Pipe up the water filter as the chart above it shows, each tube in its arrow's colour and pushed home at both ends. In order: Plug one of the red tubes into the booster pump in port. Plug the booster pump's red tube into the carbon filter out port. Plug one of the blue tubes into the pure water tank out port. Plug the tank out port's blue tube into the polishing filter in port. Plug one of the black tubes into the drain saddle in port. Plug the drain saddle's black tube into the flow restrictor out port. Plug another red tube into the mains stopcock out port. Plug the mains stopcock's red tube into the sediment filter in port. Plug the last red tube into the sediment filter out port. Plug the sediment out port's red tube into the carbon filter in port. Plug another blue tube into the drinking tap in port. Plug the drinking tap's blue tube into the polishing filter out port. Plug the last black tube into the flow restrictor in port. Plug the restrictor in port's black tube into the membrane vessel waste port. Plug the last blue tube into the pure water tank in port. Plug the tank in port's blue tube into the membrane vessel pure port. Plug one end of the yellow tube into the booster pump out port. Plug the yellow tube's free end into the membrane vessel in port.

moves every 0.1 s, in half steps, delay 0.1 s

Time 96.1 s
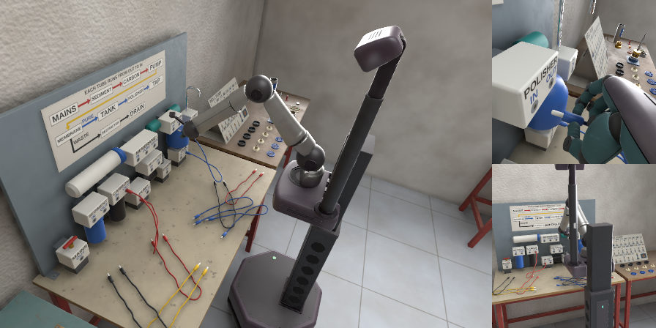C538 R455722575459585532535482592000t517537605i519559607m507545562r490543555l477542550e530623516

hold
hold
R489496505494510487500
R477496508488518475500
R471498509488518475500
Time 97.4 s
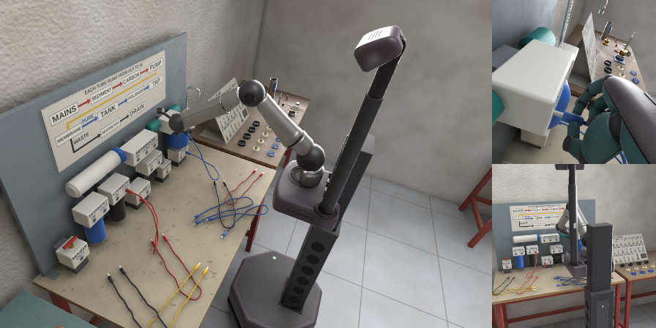C538 R448722577473591530541482590000t518537606i519559607m506545563r490543555l477542550e524630520

Rt503520487i503480487
Rt504523484i505478484
Rt505525482i506476482
Rt506529477i507473477
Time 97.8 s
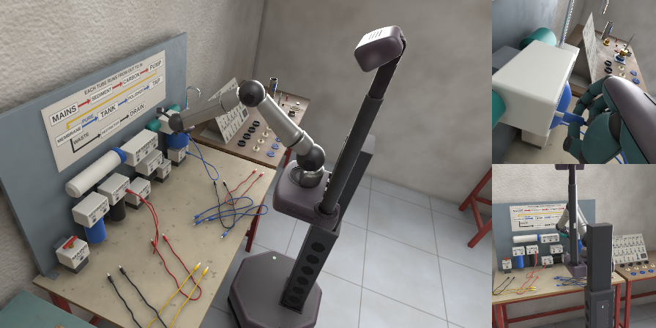C538 R448722577473591530541482590000t517537605i518559607m506545563r490543555l477542550e524630520

R500498500500496500500t506530475i507472476
R497498499500494500500
R491496500t506529476
R487496501
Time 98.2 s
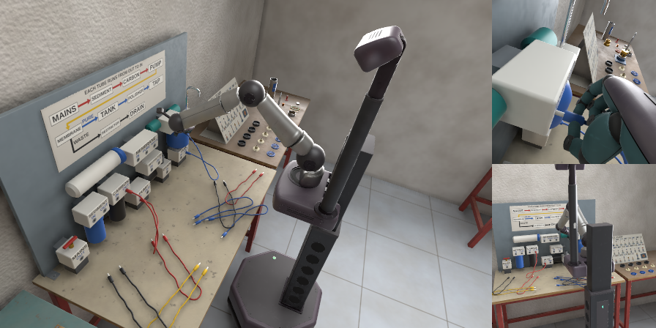C538 R448722577473592530539482590000t517539605i518560607m506545563r490543555l477542550e525630520

R481496502
R477496502500498500500
R475496503
R477496502
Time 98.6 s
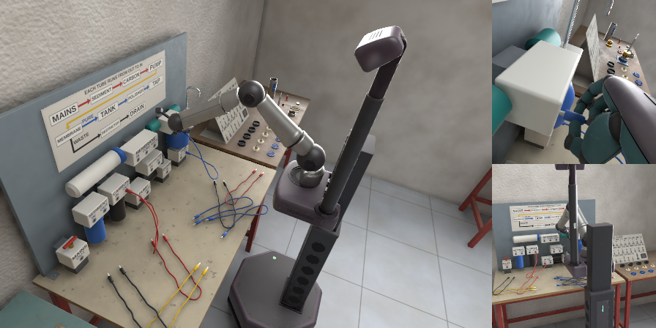C538 R446722578473592530539482590000t517540604i518561606m506545563r490543555l477542550e523632521

R473494504t507526478i508469476
R471494505t507526477i508469477
R474496505
R476496505
